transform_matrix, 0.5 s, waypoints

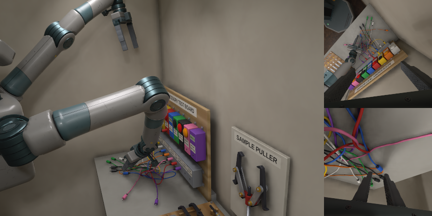R 559 0 908, -8 70 -71, -99 -12 0, 33. L 698 89 1485, 13 -19 -97, 82 57 0, 128. Base. Camera -49 -1100 1572, 59 76 -28, 78 -62 -6
right matrix: 0.082 -0.993 -0.083 0.559 -0.706 -0.117 0.699 0.000 -0.704 0.002 -0.711 0.908; gripper: 0.033
left matrix: -0.558 0.820 0.131 0.698 0.798 0.573 -0.189 0.089 -0.230 -0.001 -0.973 1.485; gripper: 0.128
base: 0.000 0.000 0.000

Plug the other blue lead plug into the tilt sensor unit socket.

right matrix: 0.085 -0.993 -0.078 0.559 -0.703 -0.115 0.702 0.012 -0.706 -0.005 -0.708 0.880
left matrix: -0.558 0.820 0.131 0.698 0.798 0.573 -0.188 0.088 -0.230 0.000 -0.973 1.485
